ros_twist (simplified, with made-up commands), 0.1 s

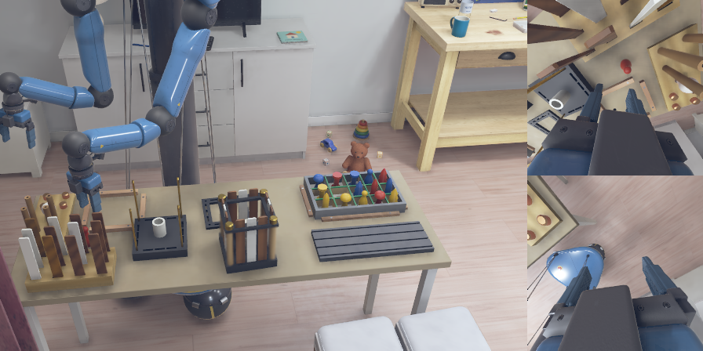R 312 -410 161, 8 -7 -99, 0 -100 7, 94. L 560 23 162, -1 1 -100, -26 -97 0, 44. Base. Camera 1649 875 1226, -78 -22 -59, -28 96 1

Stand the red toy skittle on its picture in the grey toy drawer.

right_twist: {linear: {x: 0.000, y: 0.000, z: 0.000}, angular: {x: 0.00, y: 0.00, z: 0.00}}
right_gripper: {position: 0.094}
left_twist: {linear: {x: 0.024, y: -0.082, z: -0.156}, angular: {x: 0.00, y: 0.00, z: 0.00}}
left_gripper: {position: 0.044}
cmd_vel: {linear: {x: 0.000, y: 0.000}, angular: {z: 0.00}}
